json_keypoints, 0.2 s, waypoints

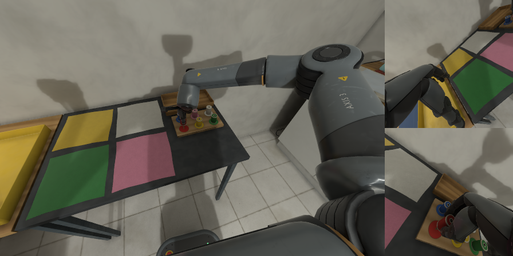R 620 -73 73, 0 0 -100, 100 -5 0, 23, tips 17 25 124, 25 65 125, 6 64 125, -14 42 56. L 341 501 231, 0 0 -100, -100 0 0, 96, tips 17 13 122, 29 -106 123, 6 -107 125, -18 -107 121. Base. Head -12 48. Camera 127 -16 553, 65 -14 -74, -21 -98 0
{"right": {"points": [620.5, -72.4, 192.8, 598.6, -71.8, 72.9, 641.7, -74.1, 72.8], "thumb": [16.6, 24.9, 123.6], "index": [25.1, 64.8, 124.7], "middle": [5.6, 64.3, 124.8], "ring": [-13.5, 42.5, 56.4]}, "left": {"points": [341.3, 501.2, 350.7, 283.3, 501.2, 230.7, 399.3, 501.2, 230.7], "thumb": [16.9, 12.6, 122.0], "index": [29.1, -106.0, 123.5], "middle": [5.6, -106.9, 124.6], "ring": [-18.0, -107.0, 121.0]}, "base": [0.0, 0.0, 0.000], "head": [-0.208, 0.839]}

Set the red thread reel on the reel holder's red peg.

{"right": {"points": [620.6, -72.6, 182.2, 606.0, -72.2, 62.2, 634.4, -74.0, 62.1], "thumb": [18.0, 36.0, 121.3], "index": [25.2, 60.7, 123.7], "middle": [5.6, 57.5, 122.6], "ring": [-13.4, 42.1, 56.5]}, "left": {"points": [341.5, 501.7, 350.8, 283.5, 501.7, 230.8, 399.5, 501.7, 230.8]}, "head": [-0.207, 0.839]}
